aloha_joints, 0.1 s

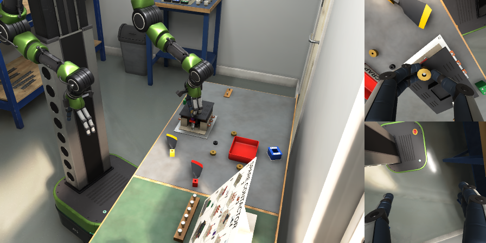R joints -7 -31 106 6 -112 11, 176 -201 888, 4 -1 -100, 100 -5 4, 126, tips 0 -75 146, 12 74 147, -12 74 147. L joints -6 13 59 -13 -107 -20, 466 201 861, 5 -2 -100, -90 44 -6, 18, tips 0 18 145, 12 -16 146, -12 -17 146. Torso joints 841. Base. Camera 1186 -874 1732, -48 66 -58, 80 60 2
[-0.106, 0.235, 1.031, -0.223, -1.868, -0.346, 0.14, 0.000, 0.018, 0.145, 0.012, -0.016, 0.146, -0.012, -0.017, 0.146, -0.124, -0.547, 1.847, 0.105, -1.947, 0.186, 1.00, 0.000, -0.075, 0.146, 0.012, 0.074, 0.147, -0.012, 0.074, 0.147, 0.841, 0.000, 0.000, 0.000]

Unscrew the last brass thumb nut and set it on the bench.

[-0.020, 0.248, 1.013, 0.143, -1.891, 0.228, 0.02, 0.000, 0.008, 0.141, 0.012, -0.009, 0.143, -0.012, -0.009, 0.143, -0.125, -0.547, 1.847, 0.105, -1.947, 0.187, 1.00, 0.000, -0.075, 0.146, 0.012, 0.074, 0.147, -0.012, 0.074, 0.147, 0.841, 0.000, 0.000, 0.000]
